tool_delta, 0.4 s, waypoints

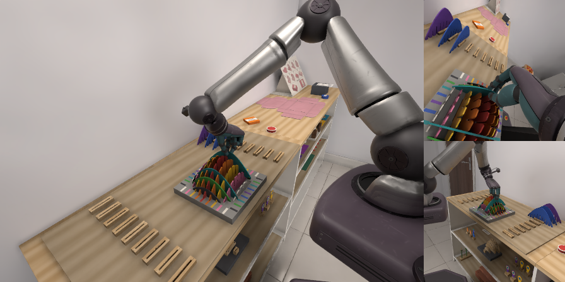R 39 384 631, 4 100 8, 67 -9 74, 1, tips 15 38 124, 24 53 126, 6 55 125, -10 43 56, -22 42 51. Base. Camera 524, -2 48 88, 100 5 0

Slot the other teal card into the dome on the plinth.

R507509481505499495513t500494500i499509499m500507500r500498504l500499504 B500500500
